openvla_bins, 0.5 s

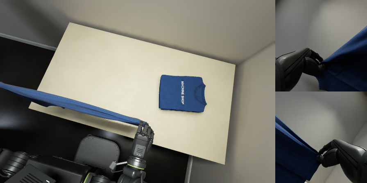R 17 137 589, 18 -50 85, 20 -82 -53, 0, tips 17 40 101, 18 54 107, 1 47 105, -11 40 102, -23 42 92. L -590 -29 617, 18 -50 85, -20 82 53, 0, tips 15 -40 101, 19 -53 106, 2 -50 105, -11 -47 103, -24 -45 92. Base. Camera 1156, 3 -27 -96

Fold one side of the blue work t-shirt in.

131 121 160 118 125 128 0 128 128 128 128 128 128 128 128 128 128 128 128 128 128 128 132 121 160 118 125 129 0 128 128 128 128 128 128 128 128 128 128 128 128 128 128 128 128 128 128
